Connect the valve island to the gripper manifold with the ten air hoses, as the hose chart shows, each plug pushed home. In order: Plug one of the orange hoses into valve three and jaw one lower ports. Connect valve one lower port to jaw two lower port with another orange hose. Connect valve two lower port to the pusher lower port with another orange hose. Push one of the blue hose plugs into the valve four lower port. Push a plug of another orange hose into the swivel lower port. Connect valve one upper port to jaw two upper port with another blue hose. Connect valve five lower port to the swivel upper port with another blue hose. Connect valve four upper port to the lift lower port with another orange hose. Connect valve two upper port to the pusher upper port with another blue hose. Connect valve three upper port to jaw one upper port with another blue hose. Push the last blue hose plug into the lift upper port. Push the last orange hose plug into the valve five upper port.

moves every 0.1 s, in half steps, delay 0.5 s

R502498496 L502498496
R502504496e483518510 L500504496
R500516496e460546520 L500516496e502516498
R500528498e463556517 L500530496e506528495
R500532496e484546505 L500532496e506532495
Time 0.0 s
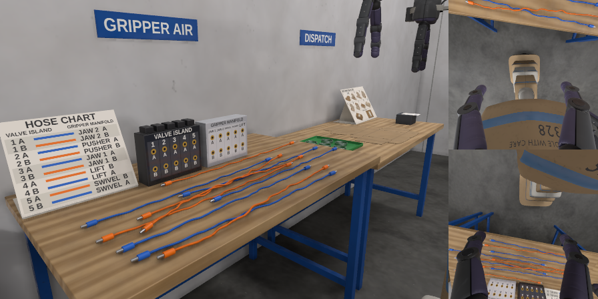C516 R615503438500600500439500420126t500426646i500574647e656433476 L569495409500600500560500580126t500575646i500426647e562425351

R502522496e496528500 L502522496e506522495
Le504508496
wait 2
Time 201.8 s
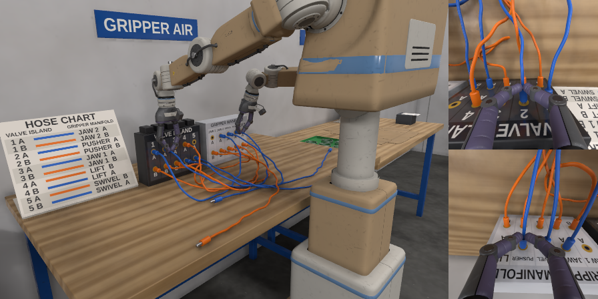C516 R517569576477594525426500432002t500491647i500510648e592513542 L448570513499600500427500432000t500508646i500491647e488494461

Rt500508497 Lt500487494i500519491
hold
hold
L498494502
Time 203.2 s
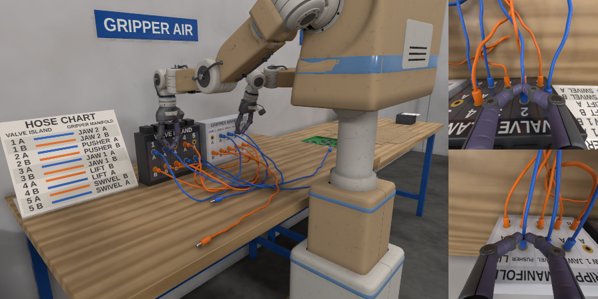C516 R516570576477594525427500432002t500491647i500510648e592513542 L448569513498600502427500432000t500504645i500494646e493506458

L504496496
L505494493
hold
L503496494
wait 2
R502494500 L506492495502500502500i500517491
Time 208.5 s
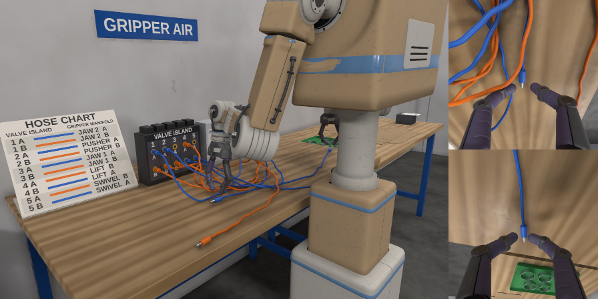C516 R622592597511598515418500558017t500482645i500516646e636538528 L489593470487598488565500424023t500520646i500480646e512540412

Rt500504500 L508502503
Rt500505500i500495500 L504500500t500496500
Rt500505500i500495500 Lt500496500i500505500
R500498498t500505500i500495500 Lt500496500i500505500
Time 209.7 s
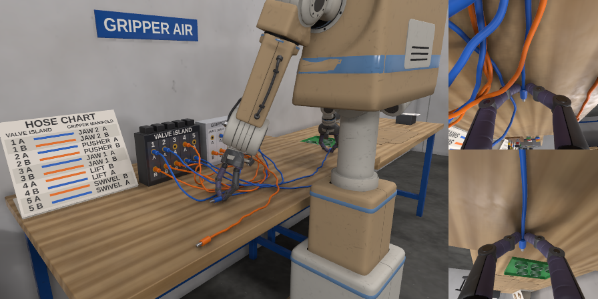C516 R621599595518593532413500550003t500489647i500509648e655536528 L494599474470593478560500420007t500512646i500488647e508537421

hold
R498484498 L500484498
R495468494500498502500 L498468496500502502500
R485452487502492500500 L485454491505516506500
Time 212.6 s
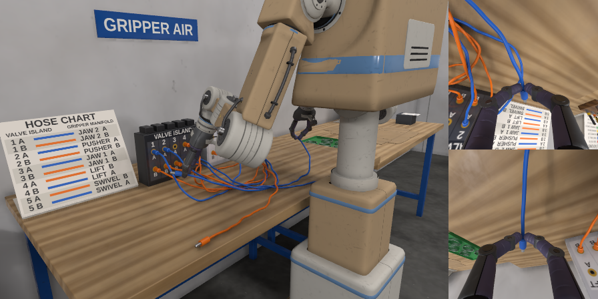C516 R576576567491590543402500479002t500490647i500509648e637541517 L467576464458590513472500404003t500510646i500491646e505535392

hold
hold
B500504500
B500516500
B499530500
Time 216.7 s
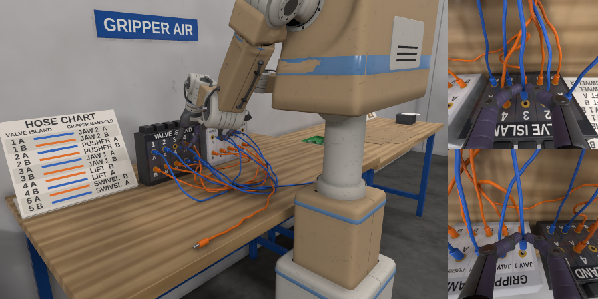C516 R497569547468593520427489432002t500490647i500509647e579520521 L463569516476593526427500432003t500510646i500491647e496527436

hold
R502496498 L500496498
hold
hold
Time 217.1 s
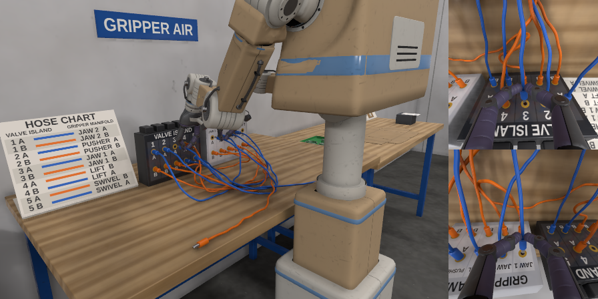C516 R497570547468593520427489432002t500490647i500509648e579520521 L462569516476593526427500432003t500510646i500491647e496527436

hold
R495502507 L494498505
R487506515 L487500511
R488504517 L485498513
R489498513500500500500 L489498511
R491494509498502496500 L493496507500502500500
R494492503493504495500 L494494503
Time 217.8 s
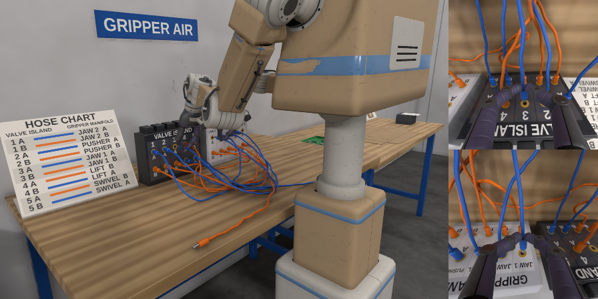C516 R497570547468593519427489432002t500490647i500509648e579520521 L462569516476593526427500432003t500510646i500491647e496527436

R496490500496504496500i500488495 L498496500
hold
hold
hold
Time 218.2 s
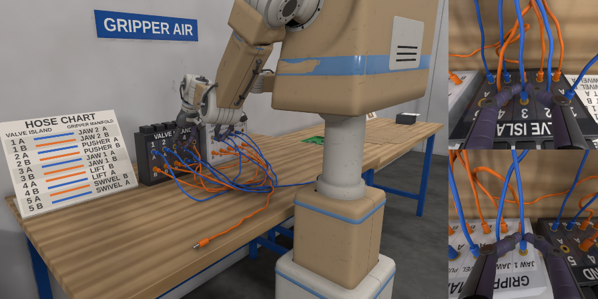C516 R493571551469593519427489432002t500490647i500509648e576516523 L459570519476594526427500432003t500510646i500491647e495524439

R498496502498502500500 L498496502
R494494505496502498500 L494496505500502500500
R490492505496502496500 L493496507
R489492509 L491498507
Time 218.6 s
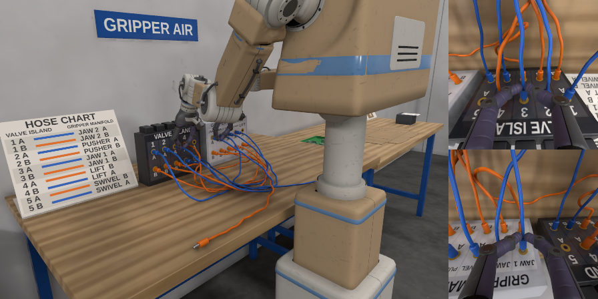C516 R493570551472594517426490434002t500490647i500509648e573512523 L458570519476594526426500433003t500510646i500491647e495523440

R491494509500502500500 L489498509
R491492511 L491496509
R489492513 L489494511
R489494513 L487494513
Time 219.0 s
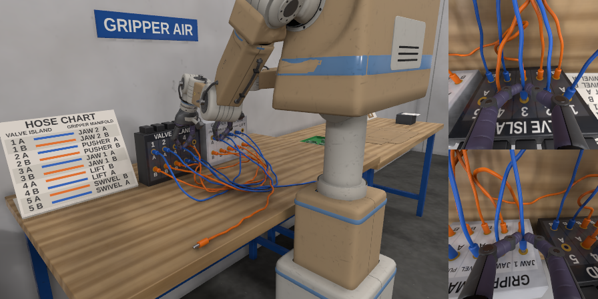C516 R492570551473595516425489435002t500490647i500509648e571510524 L458569519477594526426500433003t500510646i500491647e494522440

R487492515 L485494513
R487496515 L485496515
hold
R495498507 L489498511
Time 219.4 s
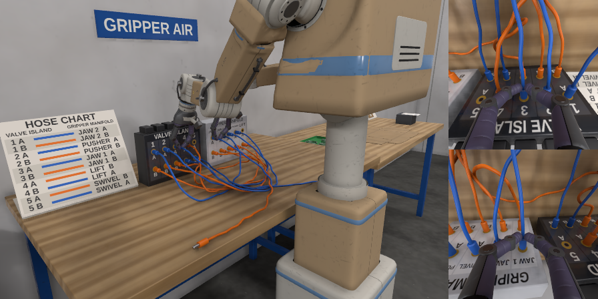C516 R491570552475596515424490436002t500490647i500509648e568505524 L457570520477594526425500433003t500510645i500491647e494521442

R498498504 L493496507
R500498500 L496496502
R502498498 L498496500
R506496495 L500496496
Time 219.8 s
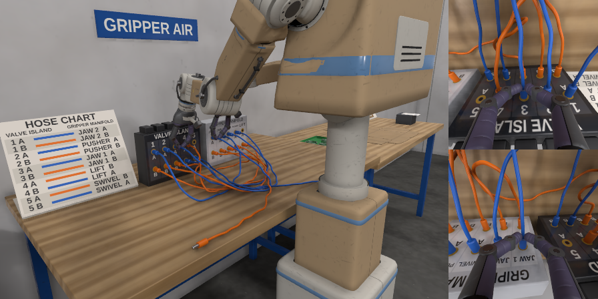C516 R490570553475596515424490436002t500490647i500509648e566502524 L457570521477594525425500433003t500510645i500491646e493519443

R507496493 L502496496
L504496496
hold
L502496496
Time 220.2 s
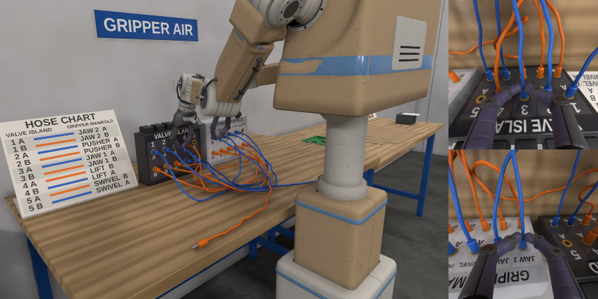C516 R491570553474595515424490436002t500490647i500509648e568504524 L457570521477594526425500433003t500510645i500491646e493520443

hold
hold
L506496495
L506496497
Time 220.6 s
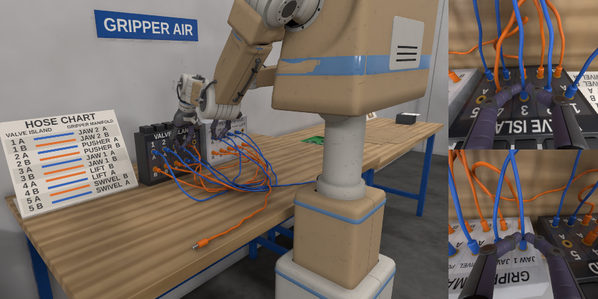C516 R491570553474595515424489436002t500490647i500509648e569507524 L457570521477594526425500433003t500510645i500491646e494522441

L502498500
L498496504
L495496507
Rt500509496i500486494 L491494509
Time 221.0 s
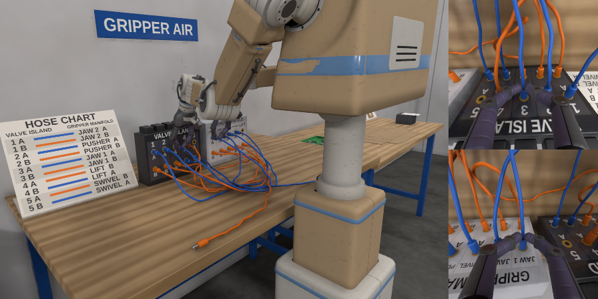C516 R491570553474595516424489436002t500490647i500509648e570507524 L457570521476594526426500433003t500510645i500491646e494522441

Rt500510495i500485493 L489492511
Rt500511495i500484492 L487492513
Rt500512495i500483492 L487494513
Rt500513494i500481491
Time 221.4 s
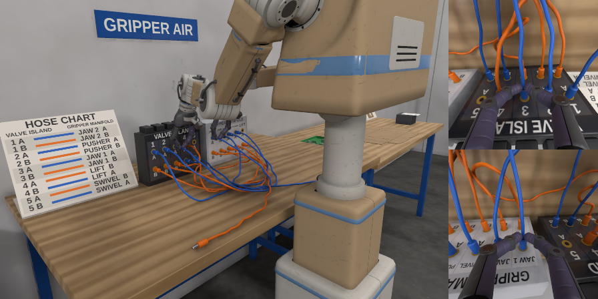C516 R491570553474595516424489436002t500490647i500509648e570508524 L457570521477594526426500433003t500510645i500491646e494522441

Ri500480490 L496494504
Rt500514493i500479489 L498494502
Rt500515493i500478489 L502494498
L504494496
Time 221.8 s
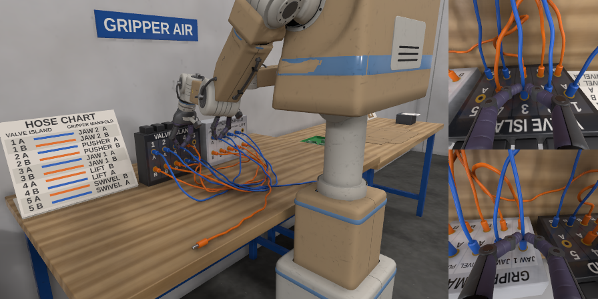C516 R491570553473595516424489436002t500490647i500509648e569507524 L456570522477594525426500433003t500510645i500491646e493520443

Rt500514493i500480490 L507496493
Rt500509496i500486494 L509496491
Rt500508497i500489495 L509496491t500494498
hold
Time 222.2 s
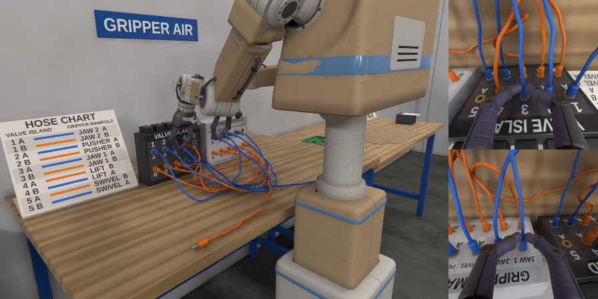C516 R491570553474595516424489436002t500490647i500509648e569507524 L456570522477594525426500433003t500510645i500491646e493520443

hold
hold
R504496496i500488495 Li500508496
Re495500492 L505496493t500493497i500510496
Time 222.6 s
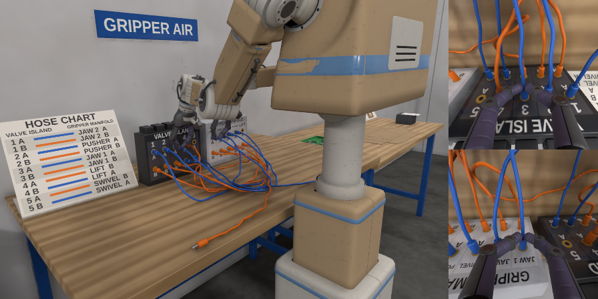C516 R491570553474595515424490436002t500490647i500509648e570508524 L457570521476593526426500433002t500510646i500492646e494521441

Re497510484 Lt500492497i500511495
Rt500507497i500489495e497508484
R504494496t500503498i500495497 L504496496t500497498i500505497
R506488495t500495499i500504498 L504490498500500500500t500505499i500495499
R509474491t500490499i500510499 L507476493t500510500i500489500
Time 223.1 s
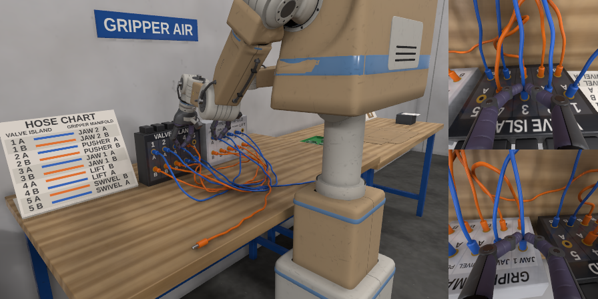C516 R491570553474595516424490436002t500490647i500509648e570508524 L457570521476593527426500433001t500510646i500492646e494522441

R521462484t500490500i500512500 L514466483t500511501i500487501
R542464478t500493500i500509501 L520468460t500507501i500491501
R567476484500502498500i500504500 L519474440500498500500
R593486508498512498500 L500484416500490498500
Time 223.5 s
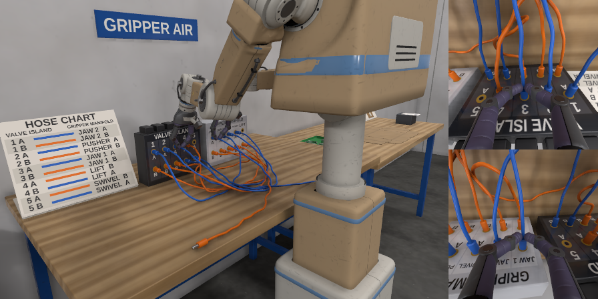C516 R491570553474595515424489436003t500490647i500509647e570511521 L457569521476593526426500433002t500510646i500492646e494522441

R611494532496522496500 L479494400499478494500
R615500546494530497500 L466500395497468492500
R615502550493536495500 L462504391497462492500
R615502548493540495500 L472508388497456490500e488522437
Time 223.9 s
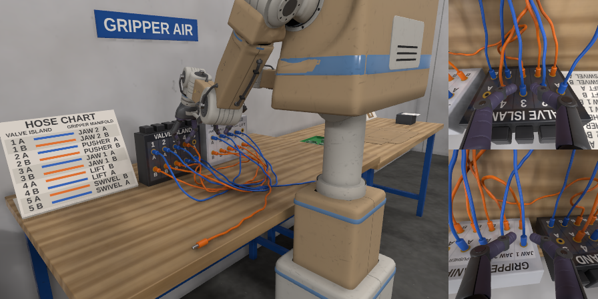C516 R497563549473595516424489436023t500480646i500519647e573516518 L460563516476593527426500433023t500520646i500481646e495524438

R616504542494544497500e544528494 L486514389499452490500
R623510525494548499500e557534483 L504520391501448492500
R621518505496548502500 L521524400503448492500
R619526481498550504500 L532528407505450493500
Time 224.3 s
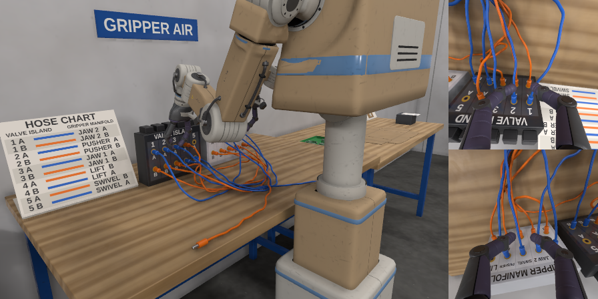C516 R520562556477596517414488450024t500479646i500520646e583527512 L455562494475594523439503421024t500521646i500480646e496532425

R615532463498552504500 L538532410505450493500
R608536452496552500500 L538532414503452492500
R608538448492552499500 L538532414501450490500
R606538448488550497500 L540530414501450488500
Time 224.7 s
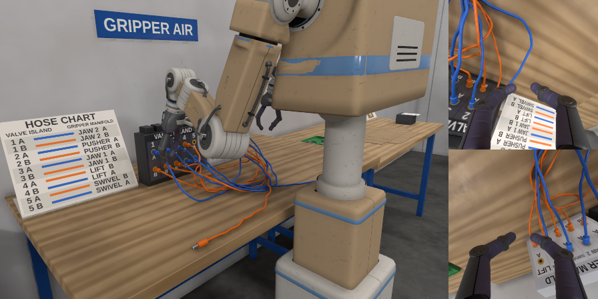C516 R544564563483597518403487481024t500479646i500520646e593534508 L453566472475596516470508405024t500521646i500480646e495538409

R608538448486548495500 L542532410499452484500
R606536448483546492500 L542532408494452480500
R606536448481544492500e529494445 L545534403492452481500
R602536452483538492500e521490446 L544534408495458484500
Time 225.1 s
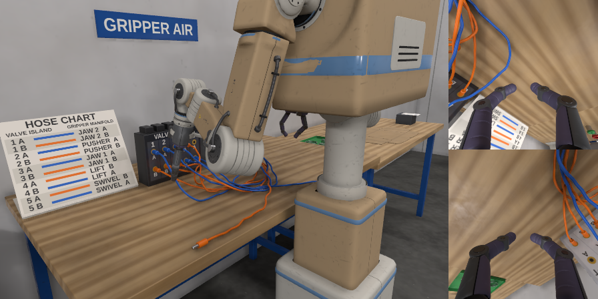C516 R569572555488597521403484518024t500479646i500520646e609541495 L461573452476596510506512401024t500521646i500480646e500540390

R596534453487532493500e523488448 L540532412495464486500
R583528460491524495500e534486455 L535526424497472490500
R569522466496518496500e541486462 L528520437497480494500
R554516475498512498500e537486470 L522514454498486498500
